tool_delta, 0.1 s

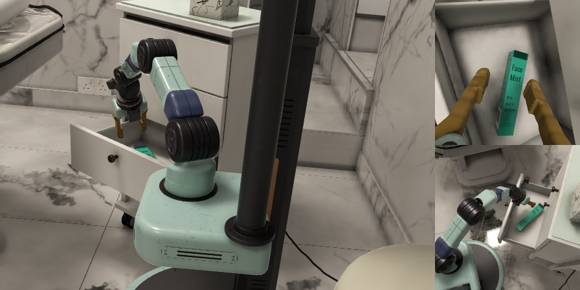R -196 567 1343, -2 87 50, 89 -21 40, 52. Camera 1026, 4 41 91, 100 -9 0

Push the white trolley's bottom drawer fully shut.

R503459465486504496461
